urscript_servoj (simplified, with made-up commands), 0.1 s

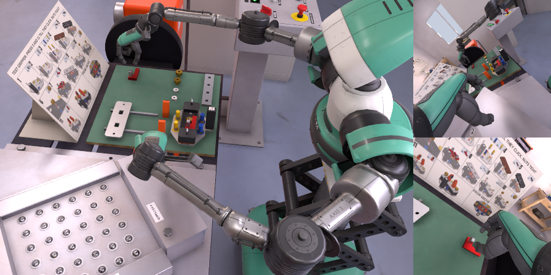R joints 91 41 -73 42 76 -56 3, 729 -415 93, -1 0 -100, 100 -5 -1, 13, tips 15 27 124, 15 67 125, 7 43 74, -10 40 66, -22 39 60. L joints 100 48 -84 81 130 -68 -60, 561 117 178, 1 -21 -98, -4 98 -21, 67, tips 15 -6 125, 24 -88 126, 6 -88 125, -10 -40 66, -21 -39 59. Torso joints 200. Base. Camera 480 752 951, -4 -68 -73, -100 -2 7
right: servoj([1.5895, 0.7226, -1.2713, 0.7337, 1.3216, -0.9726, 0.0460])
right: rq_move(220)
right: set_thumb([0.015, 0.027, 0.124])
right: set_index([0.015, 0.067, 0.125])
right: set_middle([0.007, 0.043, 0.074])
right: set_ring([-0.010, 0.040, 0.066])
right: set_little([-0.022, 0.039, 0.060])
left: servoj([1.7429, 0.8295, -1.4628, 1.4194, 2.2668, -1.1790, -1.0509])
left: rq_move(77)
left: set_thumb([0.015, -0.006, 0.125])
left: set_index([0.024, -0.088, 0.126])
left: set_middle([0.006, -0.088, 0.125])
left: set_ring([-0.010, -0.040, 0.066])
left: set_little([-0.021, -0.039, 0.059])
set_torso([0.200])
set_base([0.000, 0.000, 0.0000])

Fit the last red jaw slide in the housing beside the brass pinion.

right: servoj([1.5633, 0.7069, -1.2661, 0.7043, 1.3176, -0.9355, 0.0324])
right: rq_move(219)
right: set_index([0.016, 0.067, 0.125])
right: set_middle([0.006, 0.044, 0.074])
right: set_little([-0.021, 0.039, 0.060])
left: servoj([1.7426, 0.8298, -1.4624, 1.4197, 2.2677, -1.1793, -1.0510])
left: rq_move(75)
left: set_ring([-0.010, -0.040, 0.065])
set_base([0.000, 0.000, -0.0005])
